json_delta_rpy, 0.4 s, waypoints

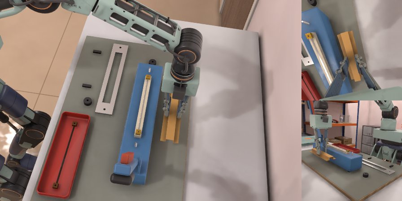R 687 6 100, 0 0 -100, 100 0 0, 24. Base. Camera 635 -595 988, -2 58 -82, 99 14 7

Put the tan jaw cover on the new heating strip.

{"arm": {"position": {"x": -68.9, "y": 3.9, "z": 56.6}, "rotation": {"roll": 0.0, "pitch": 0.2, "yaw": 0.0}, "grip": 0.15}, "base": {"forward": -0.2, "left": 0.0, "turn_left": 0.0}}
